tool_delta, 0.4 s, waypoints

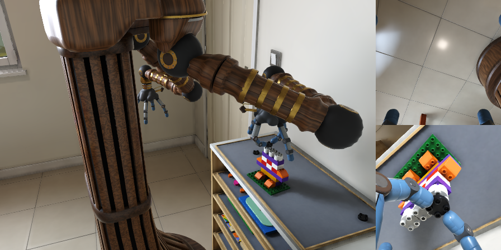R 301 604 1086, 0 100 0, 90 0 43, 25, tips 0 -23 162, 127 0 172, 0 22 162, -127 0 171. L -277 753 1807, 0 100 -1, 99 0 -11, 195, tips 0 110 179, 110 0 179, 0 -110 179, -110 0 179. Base. Camera 767, -2 42 91, 100 4 0

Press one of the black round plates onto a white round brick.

R501499504502501500485t500502498i500500500m500497498r500500500 L500500500 B500500500
